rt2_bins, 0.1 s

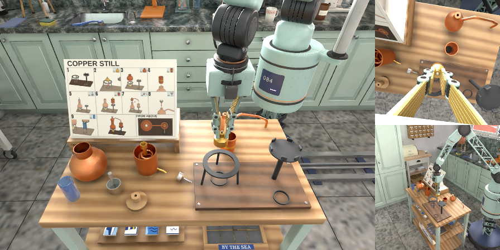R 706 136 191, -2 -1 -100, -74 68 1, 16. Base. Camera 1178 471 702, -52 -55 -65, -73 69 0

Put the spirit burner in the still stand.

0 138 137 126 128 128 128 255 128 128 128
